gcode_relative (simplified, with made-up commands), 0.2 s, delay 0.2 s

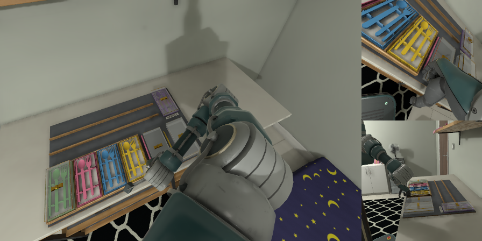R 281 -147 31, -17 9 -98, 85 -49 -19, 48, tips 17 4 124, 15 90 126, 7 44 74, -10 40 66, -21 39 59. Base. Head -56 55. Camera 92 -64 715, 32 -47 -82, -83 -56 0

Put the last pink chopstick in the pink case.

G91 G1 X13.4 Y-7.4 Z0.7 A0.0 B0.0 C0.0 S48.3
M100 (thumb) -1.4 0.7 0.0
M100 (index) 0.8 0.8 -0.9
